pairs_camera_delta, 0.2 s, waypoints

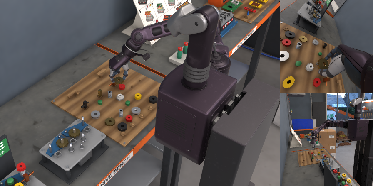R -87 -57 1573, -3 74 67, -90 27 -34, 22, tips 13 15 104, 13 62 105, 5 37 53, -8 34 49, -18 34 44. Base. Camera 1990, 3 -75 -67

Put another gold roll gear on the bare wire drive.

position x=-23 y=+27 z=-49 rotation rx=-0.2 ry=-3.8 rz=-2.9 grip=-15 thumb thumb_x=+1 thumb_y=+13 thumb_z=-2 index index_x=+1 index_y=-12 index_z=-3 middle middle_x=+0 middle_y=+0 middle_z=-1 ring ring_x=+0 ring_y=+0 ring_z=-1 little little_x=+0 little_y=+0 little_z=+0 | base forward=+0 left=+0 turn_left=+0.0
